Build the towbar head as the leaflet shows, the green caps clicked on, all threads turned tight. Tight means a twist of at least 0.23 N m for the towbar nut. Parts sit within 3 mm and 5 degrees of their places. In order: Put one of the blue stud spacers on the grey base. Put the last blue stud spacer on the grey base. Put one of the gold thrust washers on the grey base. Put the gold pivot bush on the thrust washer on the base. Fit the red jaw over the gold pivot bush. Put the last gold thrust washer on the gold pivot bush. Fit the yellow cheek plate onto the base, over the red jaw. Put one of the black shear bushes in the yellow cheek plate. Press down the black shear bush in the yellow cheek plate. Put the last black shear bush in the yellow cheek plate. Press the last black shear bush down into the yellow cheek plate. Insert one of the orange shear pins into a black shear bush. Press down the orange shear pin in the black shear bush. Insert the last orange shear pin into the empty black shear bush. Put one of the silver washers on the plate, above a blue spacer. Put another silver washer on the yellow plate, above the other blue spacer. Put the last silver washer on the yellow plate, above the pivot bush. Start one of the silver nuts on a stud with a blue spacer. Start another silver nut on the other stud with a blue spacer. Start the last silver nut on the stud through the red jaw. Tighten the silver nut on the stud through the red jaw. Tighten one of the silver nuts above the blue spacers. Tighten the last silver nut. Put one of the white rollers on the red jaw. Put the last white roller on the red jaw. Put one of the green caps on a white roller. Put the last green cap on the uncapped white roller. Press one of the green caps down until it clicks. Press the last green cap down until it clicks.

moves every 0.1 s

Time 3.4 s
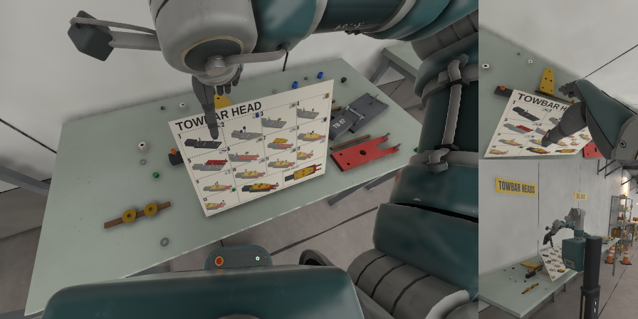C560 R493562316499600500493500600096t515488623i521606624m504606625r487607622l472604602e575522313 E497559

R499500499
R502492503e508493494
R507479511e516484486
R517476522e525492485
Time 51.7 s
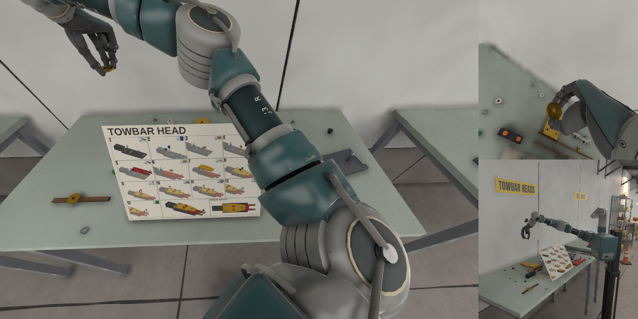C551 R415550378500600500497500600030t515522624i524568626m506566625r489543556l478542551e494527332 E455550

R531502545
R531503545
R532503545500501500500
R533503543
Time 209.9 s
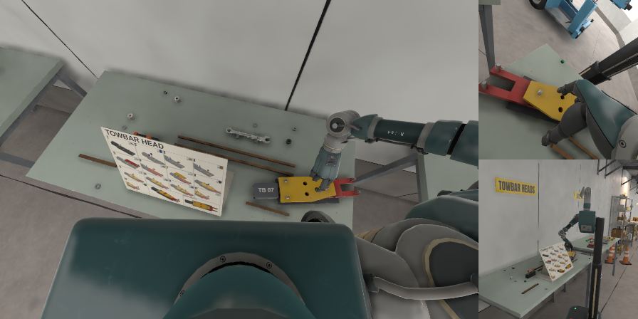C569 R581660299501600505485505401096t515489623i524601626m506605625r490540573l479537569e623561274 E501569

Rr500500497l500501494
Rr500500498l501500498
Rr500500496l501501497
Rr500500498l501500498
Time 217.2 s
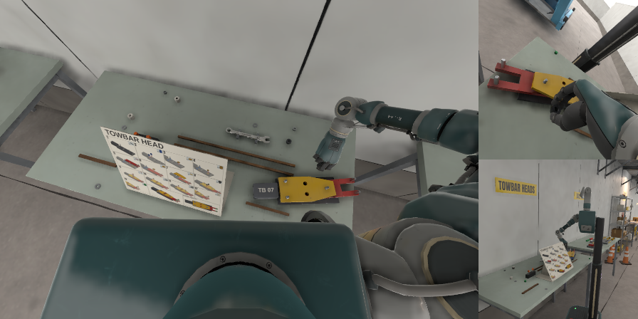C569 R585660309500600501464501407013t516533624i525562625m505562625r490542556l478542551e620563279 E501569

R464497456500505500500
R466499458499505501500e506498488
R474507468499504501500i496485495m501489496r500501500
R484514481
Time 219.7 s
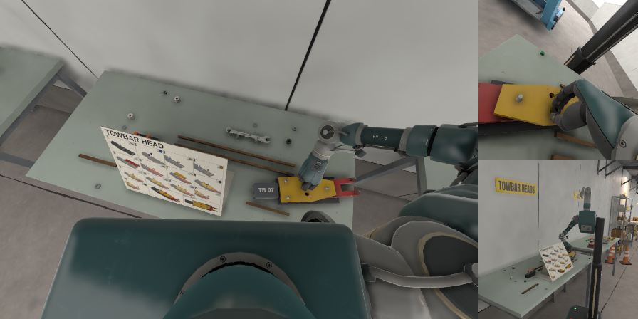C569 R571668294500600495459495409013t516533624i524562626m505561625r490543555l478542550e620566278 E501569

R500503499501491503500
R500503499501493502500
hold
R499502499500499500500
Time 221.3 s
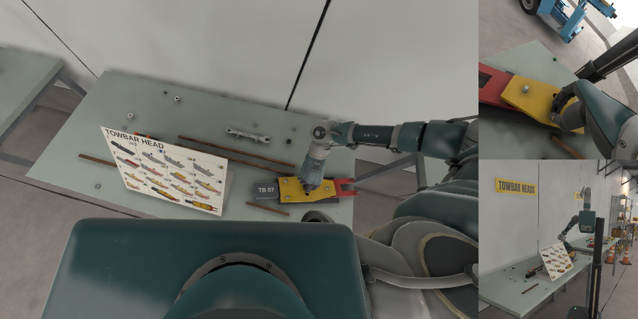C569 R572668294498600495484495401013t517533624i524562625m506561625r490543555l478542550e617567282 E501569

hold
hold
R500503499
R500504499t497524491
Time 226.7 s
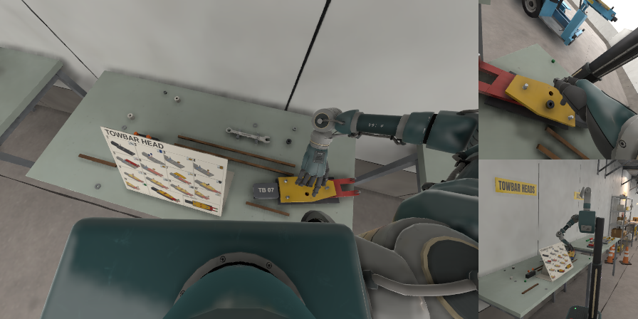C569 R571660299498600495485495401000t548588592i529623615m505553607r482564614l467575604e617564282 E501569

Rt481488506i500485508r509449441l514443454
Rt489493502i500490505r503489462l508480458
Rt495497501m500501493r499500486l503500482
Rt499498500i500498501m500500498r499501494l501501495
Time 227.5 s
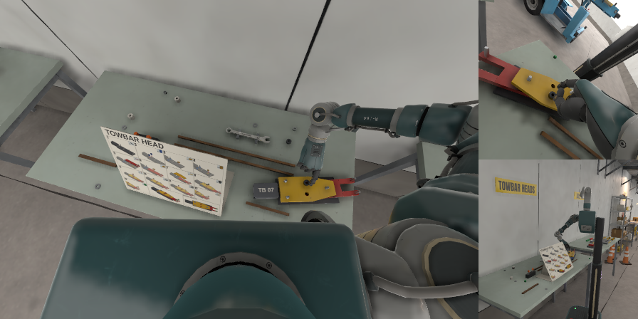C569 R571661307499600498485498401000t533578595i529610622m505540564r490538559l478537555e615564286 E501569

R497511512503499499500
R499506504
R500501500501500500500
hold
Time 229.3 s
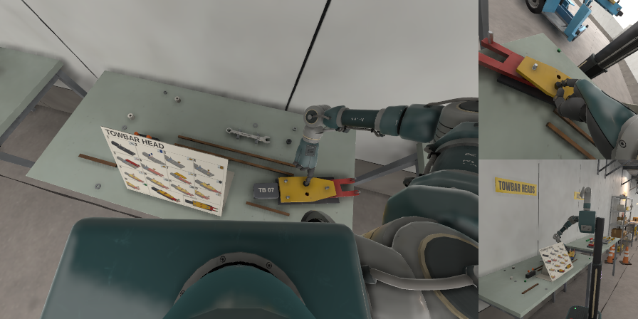C569 R570669310500600498485498401000t533578595i530617618m505540564r490538559l478537555e610569291 E501569

R499511502
R499512502i498487505
R499512502i497485506
R499510501i497482508
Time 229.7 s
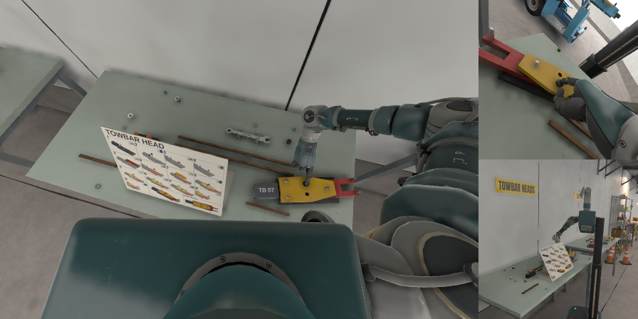C569 R570672311500600496486496401000t533578595i531623615m505540564r490538559l478537555e608571293 E501569

R500509500i496481509
Ri496479509
Ri495475510
R499507498i495473510
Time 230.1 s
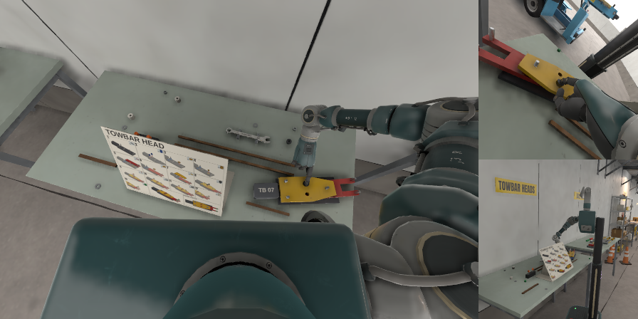C569 R570672312500600495486495401000t533578595i531623615m505540564r490538559l478537555e608572294 E501569

R500504497i495471510
R500500496
R500497496i495471509
R500495498i495472508
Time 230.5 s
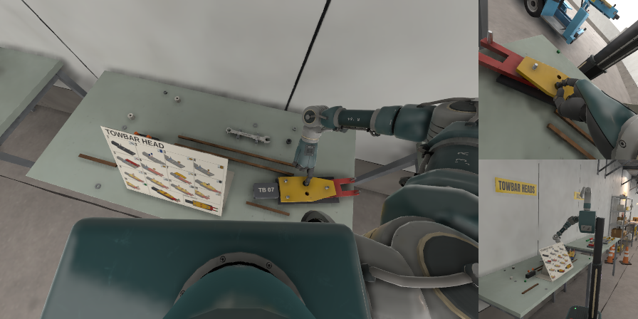C569 R570670310500600496486496401000t533578595i529614619m505540564r490538559l478537555e610570292 E501569

R500493499i496474507
R500492501i497478505
R500492502
R499494501
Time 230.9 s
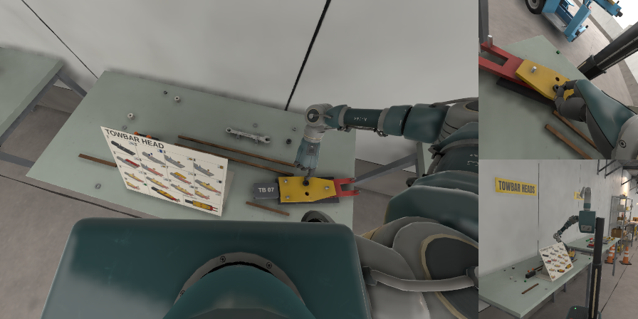C569 R570667310500600499486499401000t533578595i525591626m505540564r490538559l478537555e612568290 E501569

R499496499i502506499
R499497498i503515498
Ri503515497
Ri502512497
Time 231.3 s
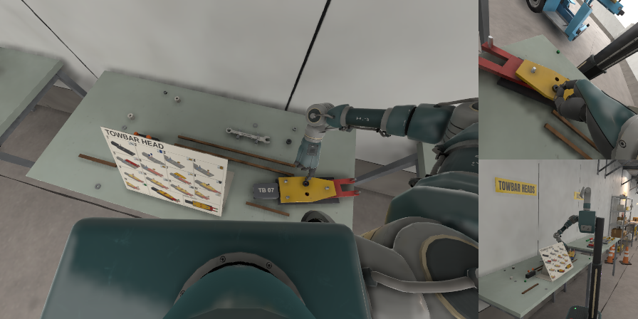C569 R570666309500600500486500401000t533578595i528601624m505540564r490538559l478537555e612567289 E501569

Ri501508497
hold
hold
hold
hold
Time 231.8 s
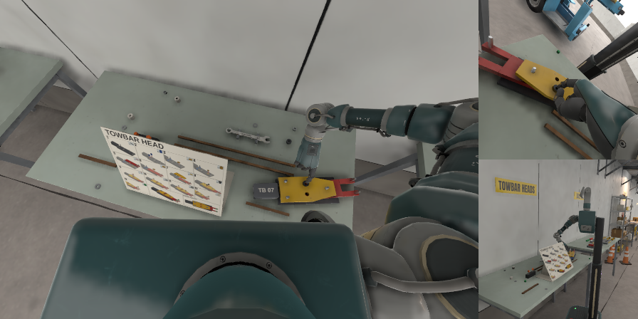C569 R570666309500600500486500401000t533578595i529609621m505540564r490538559l478537555e612567289 E501569

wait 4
R501501501
R502503503
R501503502
R500503500
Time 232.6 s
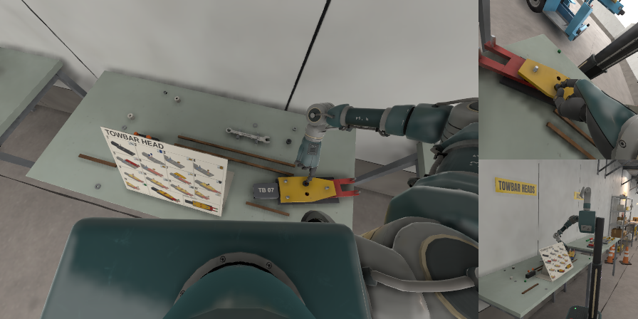C569 R571667310500600500486500401000t533578595i529609621m505540564r490538559l478537555e612568289 E501569

R499503500
R499504500
R498505501
R498507502
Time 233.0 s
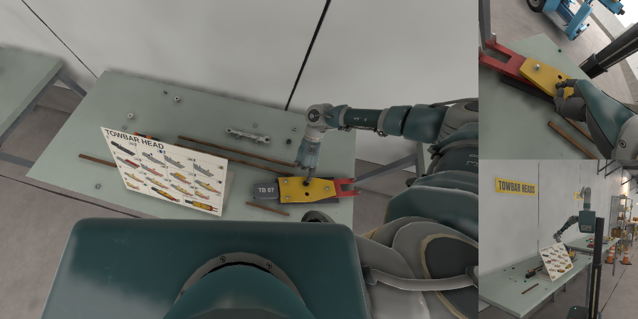C569 R571668311500600500485500401000t533578595i529611621m505540564r490538559l478537555e611569290 E501569

R498508502
R499510502i499498501
R499511501i499497502
R499511501
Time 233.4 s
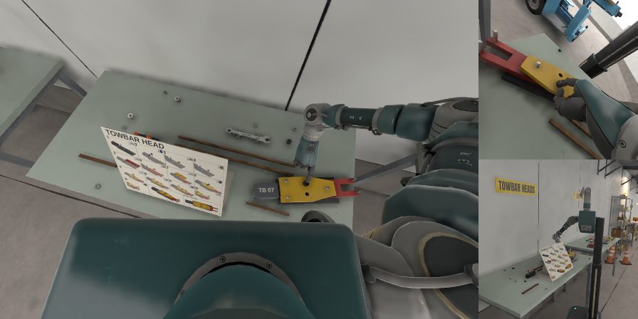C569 R571670313500600498486498401000t533578595i531616618m505540564r490538559l478537555e609570292 E501569

R499510499
R499510498
Ri496490505
R499509497i496488505
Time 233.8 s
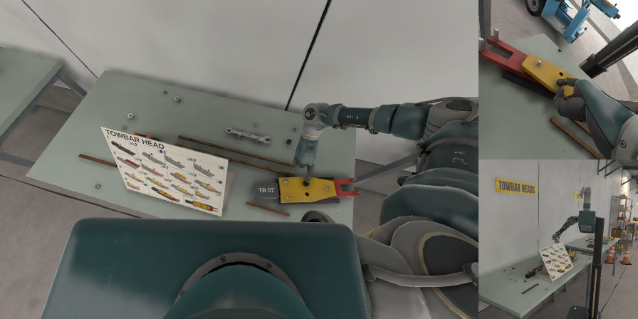C569 R571671313500600496486496401000t533578595i532619617m505540564r490538559l478537555e608571293 E501569

Ri495487506
Ri495485506
Ri495485506
Ri495484506
Ri495484506
R499505497i495482507
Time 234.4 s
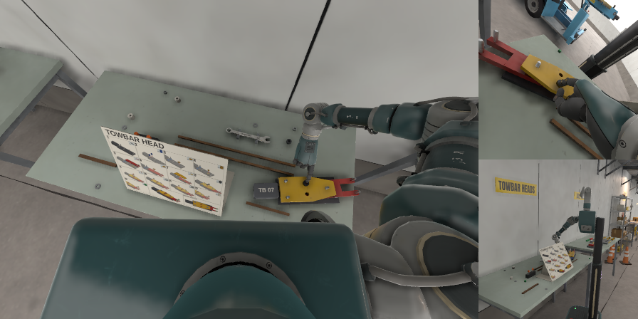C569 R571671313500600495486495401000t533578595i531617618m505540564r490538559l478537555e608571293 E501569

R499500495i494481507
R500496494i494481507
R500493495i495480506
R499491496e507490495
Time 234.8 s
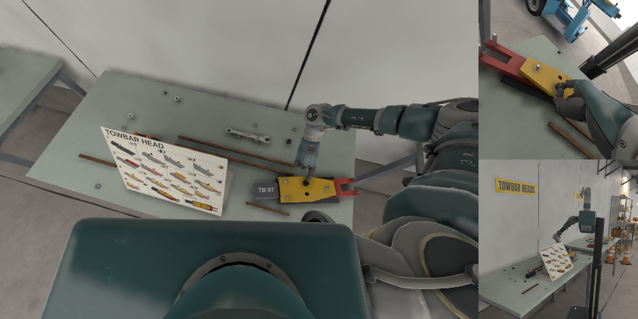C569 R571668311500600497486497401000t533578595i526604624m505540564r490538559l478537555e610569291 E501569

R499490498e506489496
R499490498i502503499e505493496
R498490500501501500500i503511497
R496492510500503500500i503512497
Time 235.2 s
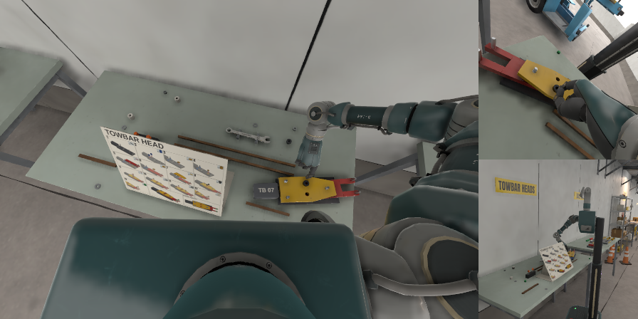C569 R571664311500600500485500401000t533578595i526599625m505540564r490538559l478537555e612566289 E501569

R493493522500505500500i502511497
R491493527500506500500
R491494523500505500500
R494496513501503500500i501501499
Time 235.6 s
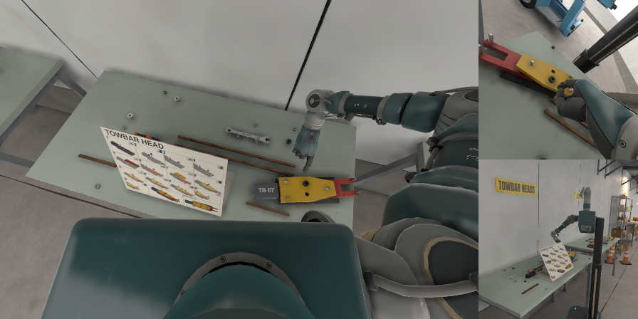C570 R568661320500600499478499402000t533578595i528609622m505540564r490538559l478537555e609566294 E501569

hold
hold
hold
hold
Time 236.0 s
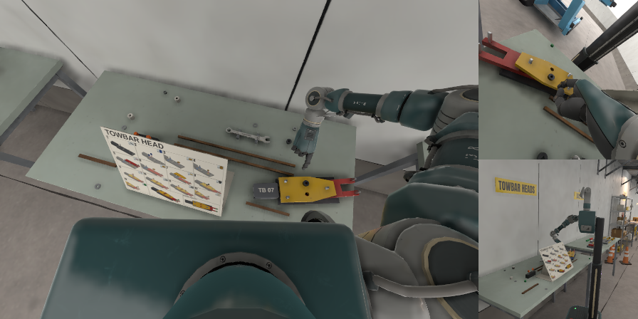C570 R568661322500600500477500403000t533578595i529610621m505540564r490538559l478537555e608566294 E501569

hold
R499500499t500498502
Rt499485515i498499501m500498511
Rt493453531i496496503m500510540r500500502l501500501
Rt488427528i495496503m500541557r500500503l501501503
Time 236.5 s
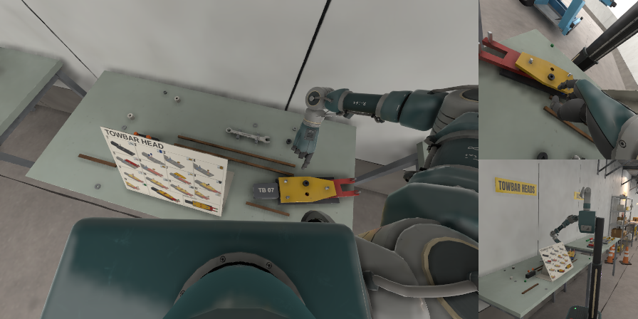C570 R568661321500600500477500403007t530552618i526608623m504541591r490538560l478537555e608566294 E501569

Rt487433515i496494503m501565547r500502506
Rt488453500i498499501m501556522l501500502
Rt492475495m500529503l500500501
Rm500511499l500500501
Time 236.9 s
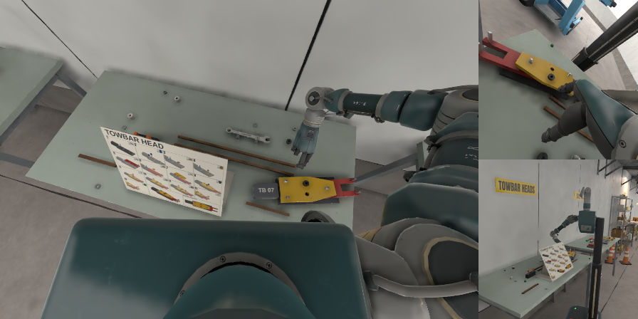C570 R568661321500600500477500403096t516492624i523605625m506603626r490540565l478538558e608566294 E501569

Rr500501501
Rl501501501
Rt500499500
hold
Rl500500501
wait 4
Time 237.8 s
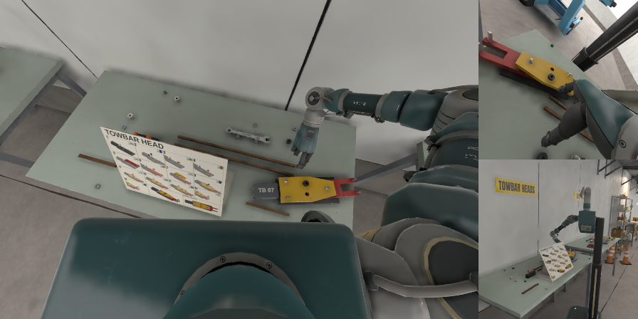C570 R568661321500600500477500403096t515488623i523605625m506606625r490540566l478539560e608566294 E501569

R495504514500504499500t500508502i500497501m500497500
R490508530500507499500t500514502i500491501m500492500
R486512541500509500500t500516501i500488500m500488500
R486515543500509500500t500512500i500490500m500488500
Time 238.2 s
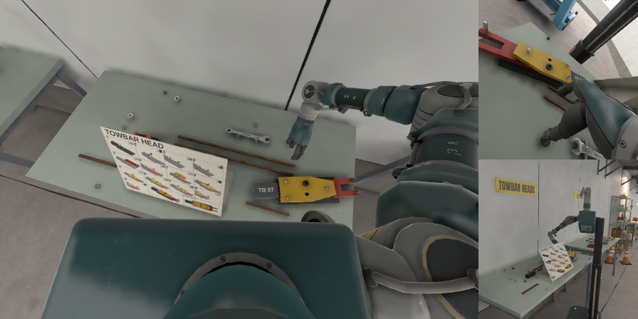C569 R564664332500600500469500405081t515500625i523595626m506599625r490540566l478539560e601570300 E501569

R489519532500508500500t500510499i501491499m500488500
R493520518501506500500t500506500i501489500m500488500
R498514507t500508500i500489500m500488500
Rt500507500i499500500m500499500
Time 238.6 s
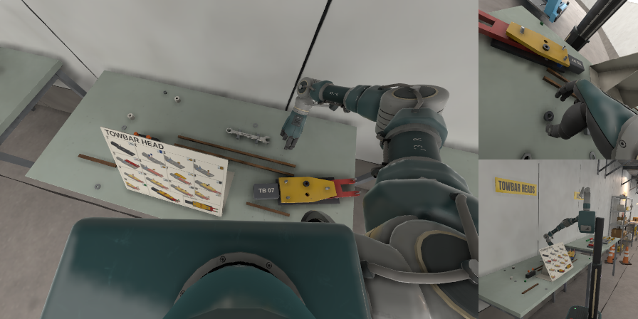C570 R562672342500600500461500408057t515510624i524583625m506583625r490540566l478539560e592577305 E501569

R499500499t500516499i499498500m500498499r500500498l501501498
Rt500502500i500497500m500497500r500500501l501500500
Rt500504500i500494500m500494500r500500499l500500499
Rt500494501i501497500m500497501r500500501l500500501
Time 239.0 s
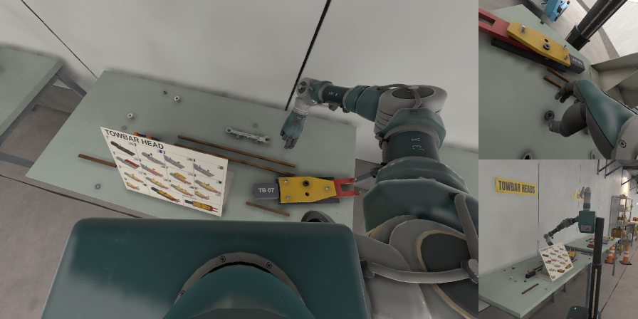C570 R562672342500600500461500408046t515519624i523579626m506580625r490540566l479539559e591577305 E501569

Rt500496500m500499500
hold
hold
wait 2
R499499498
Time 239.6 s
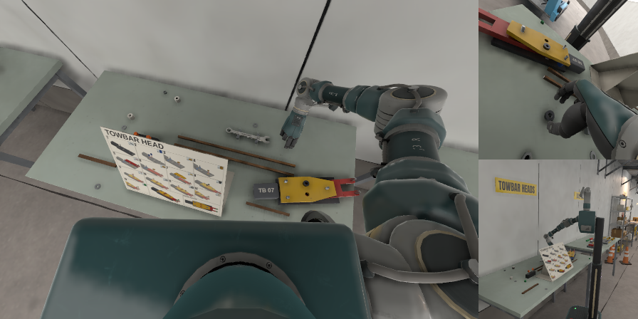C570 R562672342500600500461500408049t515515624i524578626m506578625r490541566l479539560e591577305 E501569

hold
hold
hold
R501504503t500505500i500495500m500495500
R502509507
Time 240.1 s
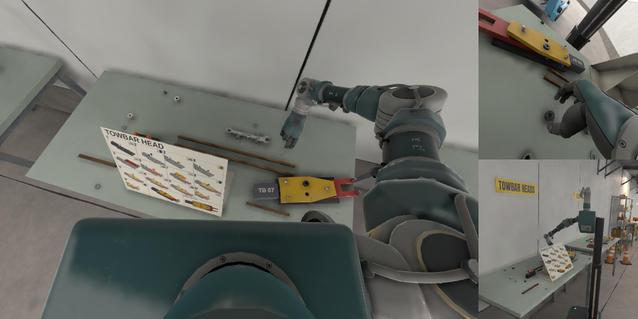C570 R562672343500600500461500408047t515515624i524578626m506578625r490541566l479539560e591578305 E501569

R501512505t500505500i500495500m500495500
R500511502t500504500i500494500m500495500
R499509499t500504500i500494500m500495500
R499505499t500504500i500494500m500495500
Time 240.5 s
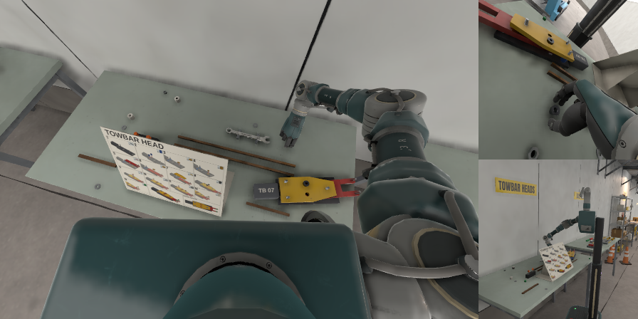C570 R563677344500600500461500408034t515521624i524570626m506571625r490541566l479539560e587581306 E501569

Rt500504500i500494500m500495500
Rt500504500i500494500m500495500
Rt500504500i500494500m500495500
Rt500504500i500494500m500495500
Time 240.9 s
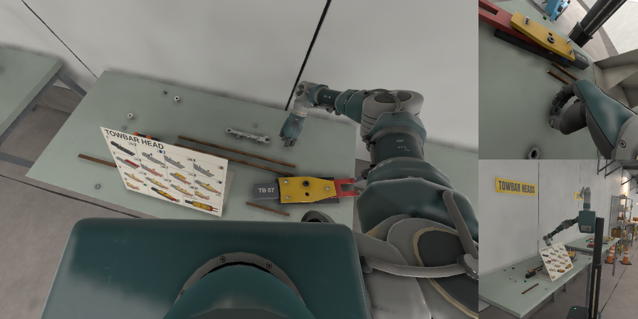C570 R563678344500600500461500408023t515526624i524563626m506565625r490541566l479539560e586582306 E501569

Rt500505500i500494500m500495500
Rt500505500i500494500m500495500
Rt500501500i499498500m501500500
Rt501510497i498495498m500496498r500500499l500500499
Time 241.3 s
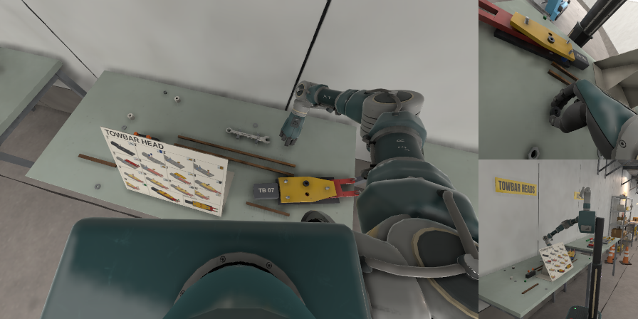C570 R563678345500600500461500408017t515527625i524558626m506561626r490541566l479539560e586582306 E501569

Rt502520493i498491496m500492496r500500497l500500497
R499499498t503527490i498488494m499488494l501500497
R499497498t502524491i498488495r500500497
R499495499t502524491i497487495m499487494r500500497l501501498
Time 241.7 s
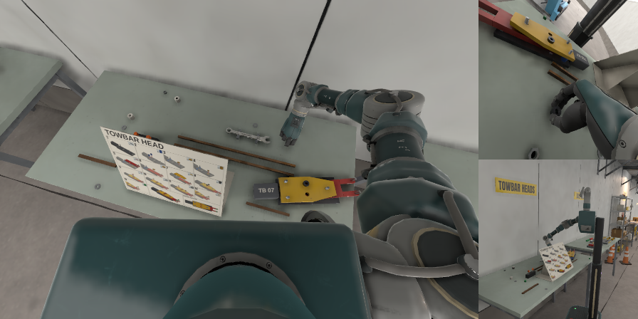C570 R563678344500600500461500408013t515531624i524557625m506561625r490540563l479539557e587582306 E501569

R499493499l501501498
R499492499r500500497l500500498
R499491499r500500497l500500498
hold
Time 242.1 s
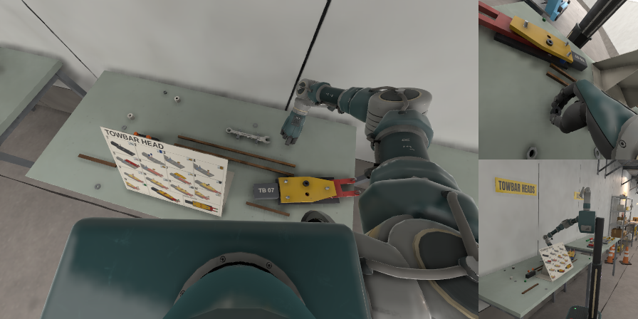C570 R563675344500600500461500408013t515531624i524557625m506561625r490540560l479540554e588580306 E501569

Rr500501497l500501498
hold
R499499499
Rr500501499l500501499
R499496499
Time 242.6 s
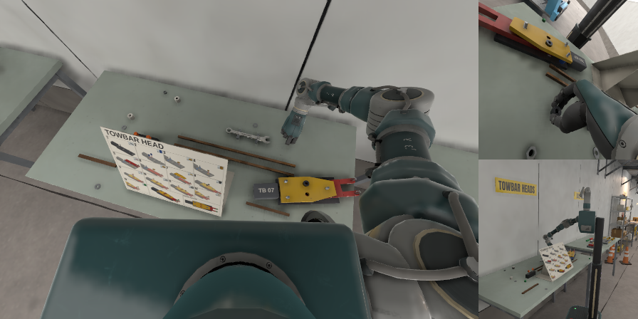C570 R563674344500600500461500408013t515531624i524557625m506561625r490542557l478541552e589579306 E501569

R499491498
R499479497r499501499
R500469493
R503471476
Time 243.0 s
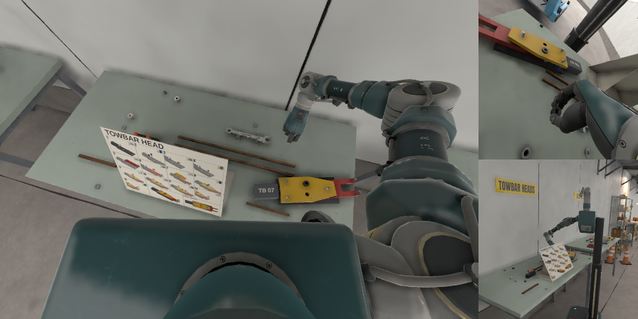C570 R563665342500600501461501408013t515531624i524557625m506561625r490543556l478542551e594574304 E501569

R506480456499501500500e537479476
R508489445e538481470
R508493443500501500500
R507495443
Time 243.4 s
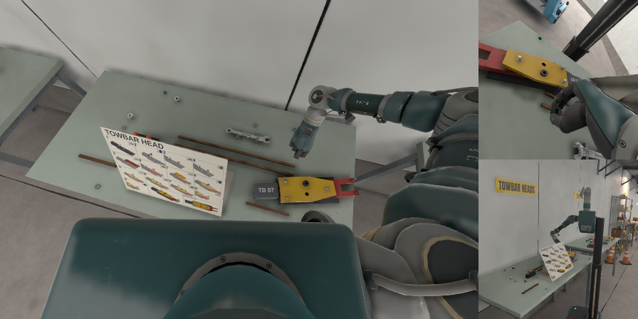C570 R566661320500600500460501409013t515531624i524557625m506561625r490543556l478542551e609566293 E501569

R506495444
R506496444499501500500
R507496444
R508497444500501500500
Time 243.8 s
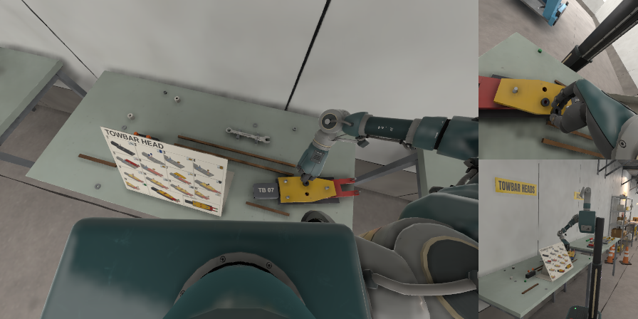C569 R570660297500600500459500409013t515531624i524557625m506561625r490543556l478542551e620563278 E501569

R507500447
R505508460
R502514476
R500512490e500501500
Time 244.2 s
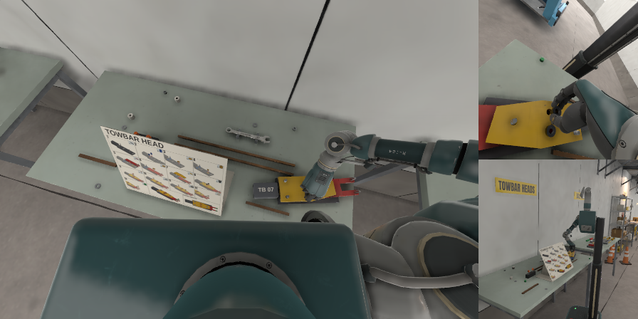C569 R572664283500600500458500409013t515531624i524557625m506561625r490543556l478542551e625563268 E501569

hold
hold
hold
hold
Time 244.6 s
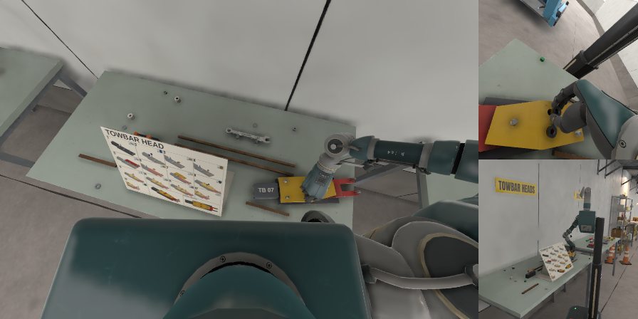C569 R572664283500600500458500409013t515531624i524557625m506561625r490543556l478542551e625563268 E501569

R500502497499501502500
R501504496498501503500
R501505497
R499503498
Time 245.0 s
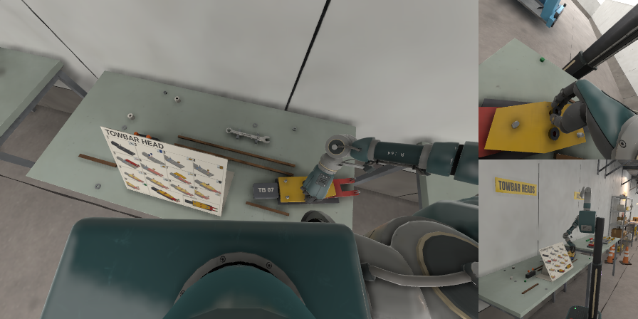C569 R572666282497600498458497410013t515531624i524557625m506561625r490543556l478542551e625564268 E501569

R499502499
R499502499
R499503499
R499503499
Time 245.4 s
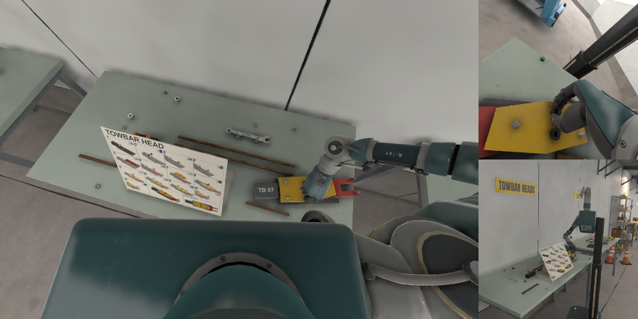C569 R572667282497600498457497410013t515531624i524557625m506561625r490543556l478542551e624564268 E501569

R499503499
R499502499
R499501499
hold
hold
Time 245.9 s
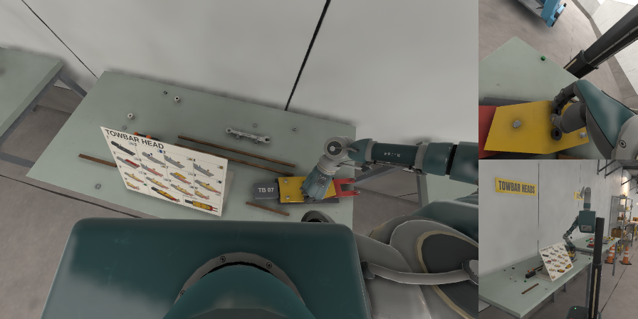C569 R572668282497600498457497410013t515531624i524557625m506561625r490543556l478542551e624565269 E501569

R499500499
R499501499
hold
R499501499
hold
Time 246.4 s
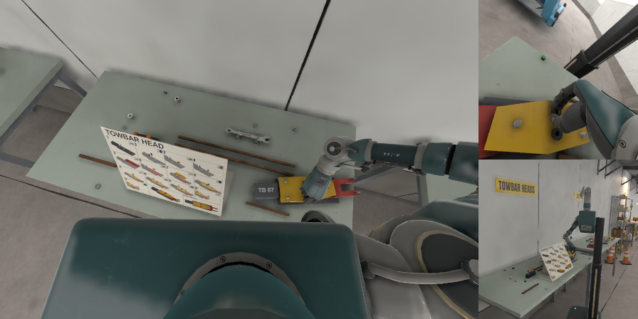C569 R572669282497600498457497410013t515531624i524557625m506561625r490543556l478542551e624565269 E501569

hold
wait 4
Rt501524492i498488496m500486494
Rt500512497i499494498m500493497
Rt501500500i499500500m499500500
